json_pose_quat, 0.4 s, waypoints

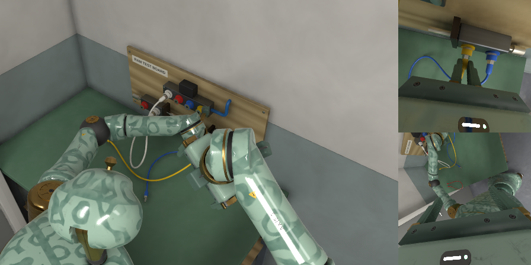R 330 -29 1326, 12 52 -85, 4 -86 -51, 110. L 656 327 912, 49 14 -86, 28 -96 0, 12. Base. Camera 8 -418 1943, 45 55 -70, 79 -61 2
{"right": {"position": [0.330, -0.029, 1.326], "rotation": [0.268, -0.961, -0.003, -0.062], "gripper": 0.110}, "left": {"position": [0.656, 0.327, 0.912], "rotation": [0.038, -0.954, -0.137, -0.263], "gripper": 0.012}, "base": [0.000, 0.000, 0.000]}

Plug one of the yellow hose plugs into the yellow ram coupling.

{"right": {"position": [0.329, -0.029, 1.326]}, "left": {"position": [0.655, 0.326, 0.913], "rotation": [0.038, -0.955, -0.137, -0.261], "gripper": 0.028}}
